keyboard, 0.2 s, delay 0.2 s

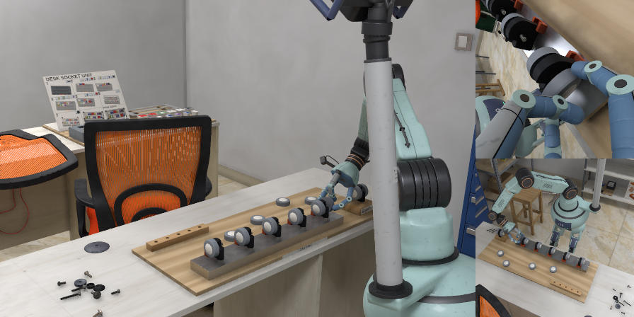R 300 659 1647, -59 62 -53, 46 79 42, 42, tips 0 23 114, 30 12 149, -29 12 149. Base. Camera 748, 0 30 95, 100 -2 0

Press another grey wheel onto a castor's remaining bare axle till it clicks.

> a3 s3 x15
